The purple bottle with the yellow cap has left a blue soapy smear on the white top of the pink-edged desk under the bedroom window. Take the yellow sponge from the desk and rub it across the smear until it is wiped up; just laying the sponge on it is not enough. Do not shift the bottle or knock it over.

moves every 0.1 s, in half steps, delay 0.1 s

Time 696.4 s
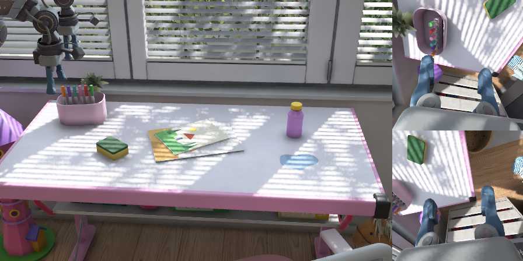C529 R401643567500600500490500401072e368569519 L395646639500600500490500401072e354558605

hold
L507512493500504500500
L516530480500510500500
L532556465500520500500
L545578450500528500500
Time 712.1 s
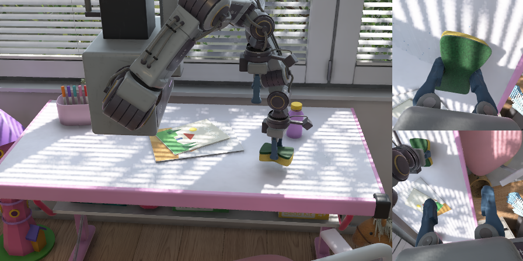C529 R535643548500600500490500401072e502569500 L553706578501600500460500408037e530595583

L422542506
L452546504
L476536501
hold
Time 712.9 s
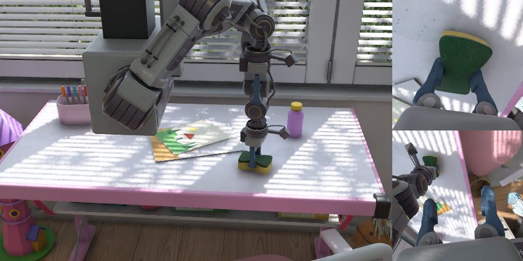C529 R535643548500600500490500401072e502569500 L540714579500600500460500408037e532599583

hold
hold
L500500500500500500535
hold
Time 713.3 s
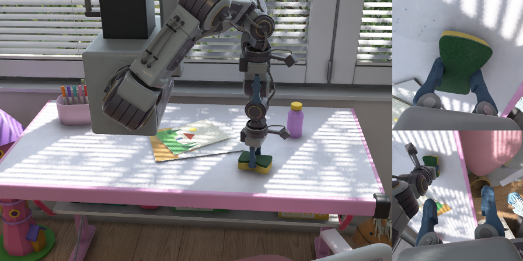C529 R535643548500600500490500401072e502569500 L540714579500600500460500408037e532599583

hold
hold
hold
hold
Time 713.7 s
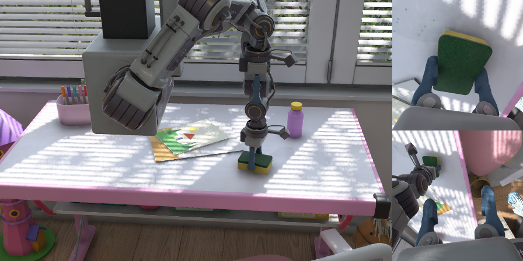C529 R535643548500600500490500401072e502569500 L540714579500600500460500408061e532599583

hold
hold
L500498500
L500482500
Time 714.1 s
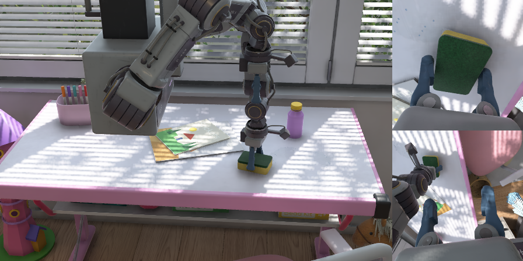C529 R535643548500600500490500401072e502569500 L540714579500600500460500408072e532599583

L500458500
L496426503
L493402504
L479390508
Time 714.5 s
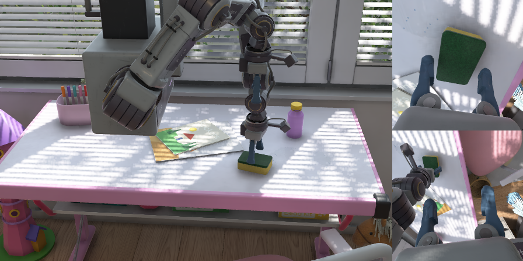C529 R535643548500600500490500401072e502569500 L539707579500600500460500408072e529593584

L466392511
L462408514
L466430513
L477458509
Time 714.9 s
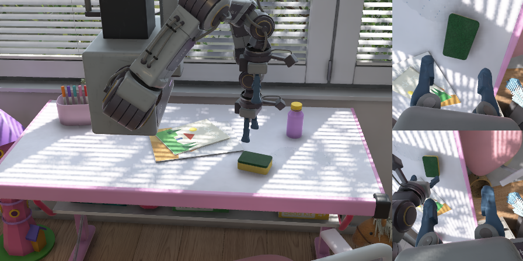C529 R535643548500600500490500401072e502569500 L535690581501600500460500408072e519577586

hold
hold
hold
hold
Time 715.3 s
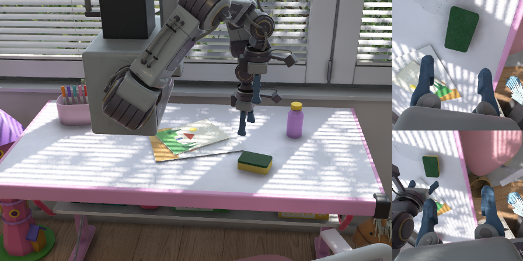C529 R535643548500600500490500401072e502569500 L532686582500600500460500408072e515572588

hold
hold
hold
hold
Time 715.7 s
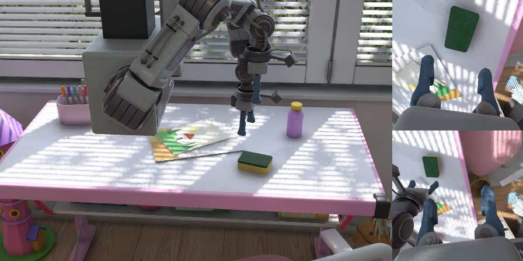C529 R535643548500600500490500401072e502569500 L532686582500600500460500408072e515572588

hold
hold
hold
hold
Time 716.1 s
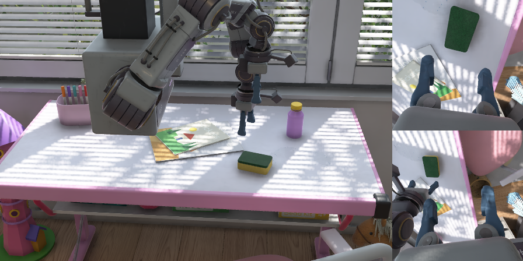C529 R535643548500600500490500401072e502569500 L532686582500600500460500408072e515572588

hold
hold
hold
hold
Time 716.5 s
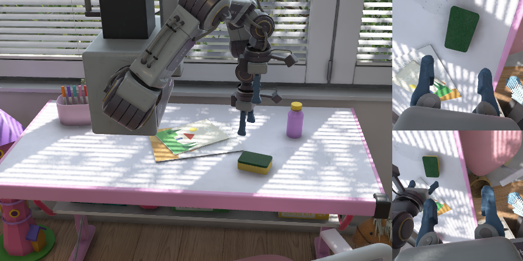C529 R535643548500600500490500401072e502569500 L532686582500600500460500408072e515572588

done
